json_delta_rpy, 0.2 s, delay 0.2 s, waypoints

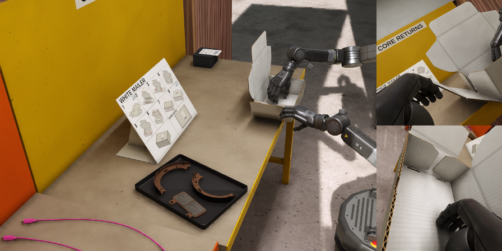R 607 -34 817, 1 0 -100, 47 88 1, 50, tips 14 16 124, 20 81 125, 4 81 125, -13 82 122, -27 83 109. L 506 257 874, 62 -28 -73, -71 21 -68, 55, tips 15 -11 125, 21 -81 125, 3 -83 125, -12 -83 122, -27 -85 109. Base. Camera 263 1812 1810, 35 -78 -52, -92 -39 -5

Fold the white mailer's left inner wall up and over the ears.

{"right": {"position": {"x": -2.6, "y": -2.4, "z": -13.4}, "rotation": {"roll": -0.6, "pitch": 0.6, "yaw": 0.3}, "grip": 0.54, "thumb": {"thumb_x": 1.2, "thumb_y": -1.7, "thumb_z": 0.1}, "index": {"index_x": 0.6, "index_y": -1.2, "index_z": -0.3}, "middle": {"middle_x": 0.0, "middle_y": 0.1, "middle_z": 0.0}, "ring": {"ring_x": 0.0, "ring_y": 0.5, "ring_z": 0.0}, "little": {"little_x": 0.1, "little_y": 0.5, "little_z": 0.1}}, "left": {"position": {"x": 12.3, "y": -65.9, "z": 49.5}, "rotation": {"roll": -0.2, "pitch": 12.4, "yaw": 0.3}, "thumb": {"thumb_x": -0.1, "thumb_y": -0.4, "thumb_z": 0.0}, "index": {"index_x": 0.1, "index_y": -1.7, "index_z": 0.0}, "middle": {"middle_x": 0.0, "middle_y": 1.0, "middle_z": 0.0}, "ring": {"ring_x": 0.0, "ring_y": 0.1, "ring_z": 0.0}, "little": {"little_x": -0.1, "little_y": 0.0, "little_z": 0.0}}, "base": {"forward": -0.1, "left": 0.0, "turn_left": 0.0}}
